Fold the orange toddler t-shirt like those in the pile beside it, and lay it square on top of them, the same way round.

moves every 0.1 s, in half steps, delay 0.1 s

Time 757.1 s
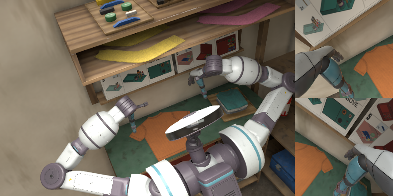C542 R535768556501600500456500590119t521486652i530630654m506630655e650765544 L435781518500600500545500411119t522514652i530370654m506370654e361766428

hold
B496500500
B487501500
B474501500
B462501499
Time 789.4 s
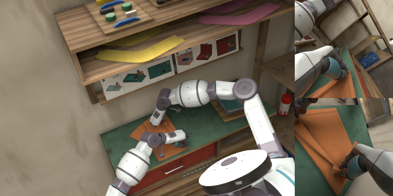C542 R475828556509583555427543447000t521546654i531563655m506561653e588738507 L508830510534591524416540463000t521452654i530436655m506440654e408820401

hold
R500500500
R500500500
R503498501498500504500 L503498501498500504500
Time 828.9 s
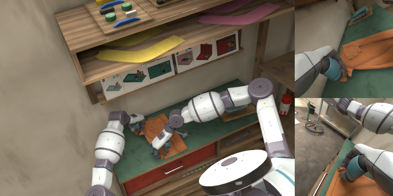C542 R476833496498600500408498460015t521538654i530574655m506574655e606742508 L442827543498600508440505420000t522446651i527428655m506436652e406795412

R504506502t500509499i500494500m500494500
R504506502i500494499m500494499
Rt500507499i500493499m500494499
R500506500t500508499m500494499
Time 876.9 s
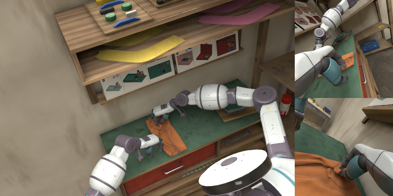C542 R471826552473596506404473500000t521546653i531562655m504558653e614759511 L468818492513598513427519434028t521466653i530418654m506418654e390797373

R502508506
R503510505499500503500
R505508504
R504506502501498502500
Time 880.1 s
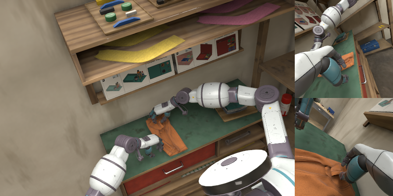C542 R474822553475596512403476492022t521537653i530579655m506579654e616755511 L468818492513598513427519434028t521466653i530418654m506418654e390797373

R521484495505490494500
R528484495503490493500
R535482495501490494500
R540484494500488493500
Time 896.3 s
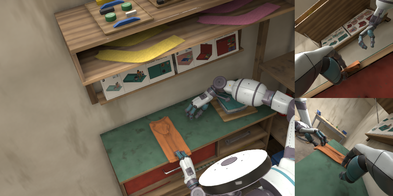C542 R528817551464593490415463463022t522536654i530579655m506579654e655773500 L500838494464542583516591462013t522456651i530424653m506421653e438872367

Lt500504501i500498501
Lm500500501
Lt500502501
hold
Lt500501501
Lt500495499i500503499m500502499
L500496500496500498500t501484495i500511497m500506498
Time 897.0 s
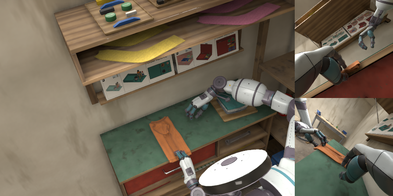C542 R528817551464593490415463463022t522536654i530579655m506579654e655773500 L500838494464541584516591462019t521461653i530422654m506421654e438872367

L500494500492500496500t503473490i500518494m500510496
L500492500489500495500t503472488i500519493m500510496
L500492500487500495500m501508497
L500492500487498495500
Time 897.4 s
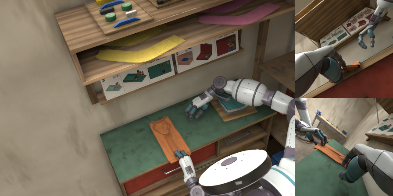C542 R528817551464593490415463463022t522536654i530579655m506579654e655773500 L500837494465547581518588457000t523448649i531427653m505427652e438872368

L500492500487500495500i498518493m501507498
L502494499489500495500t502479490m500508497
L500494500492500496500i499519493
Lt503478490
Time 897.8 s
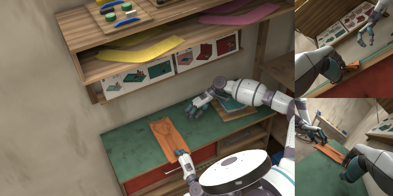C542 R527817551464593490415463463022t522536654i530579655m506579654e655773500 L500836494467555577522584450000t522448649i529427653m506429652e440872372

Lt503477490
Li499520492m501507497
hold
L502500499t502477490m500507498
hold
Lt502476489
Li497521492m501507497
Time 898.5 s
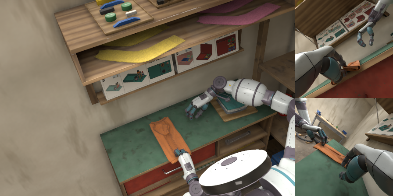C542 R528817551464593490415463463022t522536654i530579655m506579654e655773500 L500835494467556576522583449000t523447650i532428654m506431652e440872372

hold
Lm501507497
Lt504475489i500522491m500507497
L499498498497500499500
L501494497493500497500
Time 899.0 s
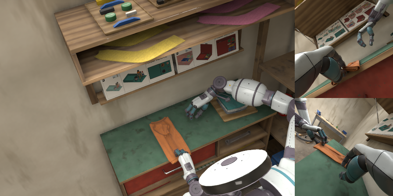C542 R528817551464593490415463463022t522536654i530579655m506579654e655773500 L500835494467556576522583449000t522448650i530428654m506432652e440872372

L502492496489500495500t503474488i498522491m501507497e502496520
L502490496487500495500m501507497
L504486495485500493500i498523491
L504484492484500494500
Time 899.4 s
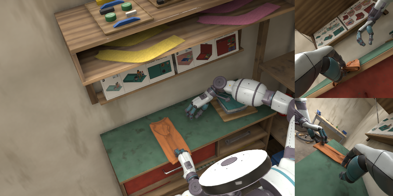C542 R528817551464593490415463463022t522536654i530579655m506579654e655773500 L500834493469562572525579443000t522448651i529428654m506433652e440872376

L505486489481500494500t504473488
L506484488480500492500i500523490m500507497
L508482487479500490500e520496542
L508482487479498490500e520494547
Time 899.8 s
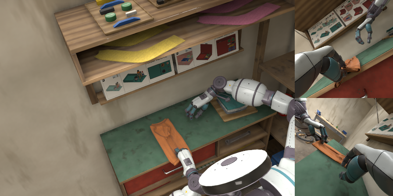C542 R527817551464593490415463463022t522536654i530579655m506579654e655773500 L502831490473574562529567432000t523448651i531428655m506434652e445872384

L508484487479498490500t503472487i497523490e524494549
L507484485476500490500
L509484484474500491500
L509484482476500490500i497524490m501507497
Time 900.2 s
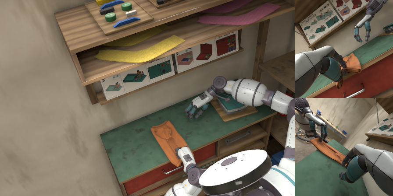C542 R528818551464593490415463463022t522536654i530579655m506579654e655773500 L504828487479584550533555423000t523448651i532428655m505435652e449871392

L510486483479500490500
L508490487484500494500
L506490491488500496500e528498527
L508488494491500497500e591534512
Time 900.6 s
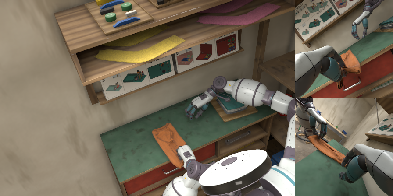C542 R528817551464593490415463463022t522536654i530579655m506579654e655773500 L506826483485592536536539416000t521448651i528428655m506435652e457870402

L508490494492500496500e668568493
L503496491489498495500e701566485
L501496487488498496500e701540492
L503494486486498497500e697514500
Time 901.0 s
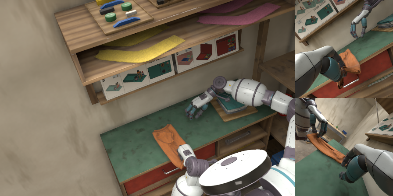C542 R528818551464593490415463463022t522536654i530579655m506579654e655773500 L507824481489595530537532413000t521448651i528428655m506435652e485880401

L505494487486498497500e686494505
L506494488488498496500e664478506
L504496492492498498500e603482504
L501498497e537492501
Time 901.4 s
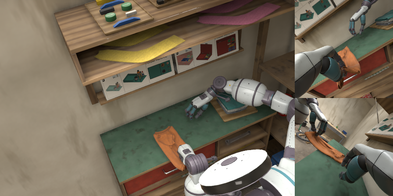C542 R528817551464593490415463463022t522536654i530579655m506579654e655773500 L509823478493598521538522410000t521448651i528428655m506435652e525880401

Le504500499
L497502499499498503500
L500500500
hold
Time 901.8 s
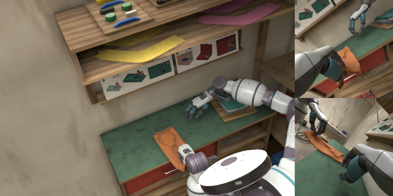C542 R527817551464593490415463463022t522536654i530579655m506579654e655773500 L509823477492598519539521410000t521448651i528428655m506435652e529879401

hold
hold
B499500500
B490500500
B475501500
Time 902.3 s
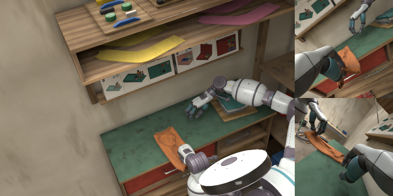C542 R527818551464593490415463463022t522536654i530579655m506579654e655773500 L509823477491598519539521410000t521448651i528428655m506435652e529879401

B461502500
B455502500
B459502500
B472501500
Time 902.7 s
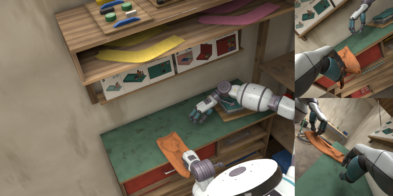C542 R533817537464593490415463463022t522536654i530579655m506579654e660773487 L515823464491598519539521410000t521448651i528428655m506435652e535879388

hold
hold
hold
hold
